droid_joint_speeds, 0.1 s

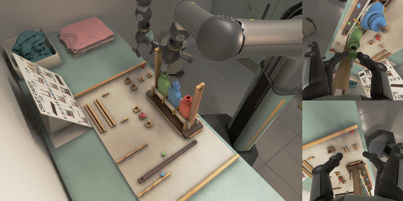R joints 97 32 -118 93 -64 4 -45, 551 -196 155, 1 1 -100, -96 -28 -1, 51, tips 0 -35 145, 23 100 132, 0 33 147, -23 102 129. L joints 107 21 -112 118 -60 -4 66, 467 18 245, 18 -17 -97, 50 87 -6, 18, tips 0 18 144, 23 -89 140, 0 -17 146, -23 -88 141. Torso joints 843. Base. Camera 569 718 949, -3 -60 -80, -100 7 -1

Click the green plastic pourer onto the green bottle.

[0.00, 0.00, 0.00, 0.00, 0.00, 0.00, 0.00, 0.59, 0.000, 0.000, 0.000, 0.000, 0.000, 0.000, 0.000, 0.000, 0.000, 0.000, 0.000, 0.000, -0.04, -0.02, -0.02, -0.01, 0.01, -0.05, 0.00, 0.97, 0.000, 0.000, 0.000, 0.000, 0.000, 0.000, 0.000, 0.000, 0.000, 0.000, 0.000, 0.000, 0.000, 0.000, 0.000, 0.00]
